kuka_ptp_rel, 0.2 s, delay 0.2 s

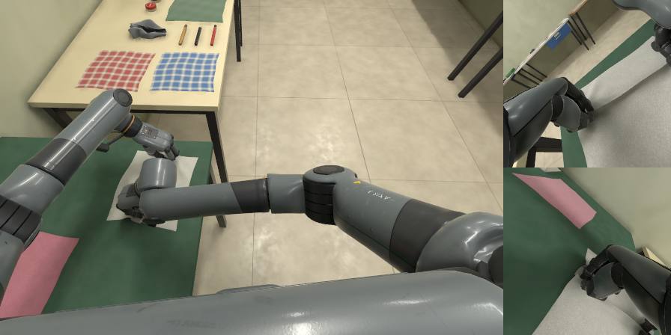R joints 48 0 -80 77 40 -46 11, 393 271 18, 0 -1 -100, 19 98 -1, 0, tips 18 44 121, 24 57 125, 6 53 123, -14 42 56. L joints 37 40 -36 68 90 -79 -85, 570 225 17, 1 0 -100, 18 98 0, 0, tips 17 -43 122, 24 -57 124, 6 -54 123, -14 -43 57. Torso joints 720. Base. Head -6 58. Camera 118 -7 660, 52 -5 -85, -10 -100 0

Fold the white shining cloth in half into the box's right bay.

R: PTP_REL {A1 0.57, A2 0.23, A3 0.63, A4 1.14, A5 0.31, A6 -1.19, A7 0.29}
L: PTP_REL {A1 0.05, A2 0.73, A3 0.46, A4 1.31, A5 0.31, A6 -0.65, A7 0.95}
L: SET_thumb({thumb_x 0.0, thumb_y -1.1, thumb_z -0.3})
L: SET_index({index_x -0.1, index_y 1.1, index_z -0.2})
L: SET_middle({middle_x 0.0, middle_y 1.2, middle_z -0.1})
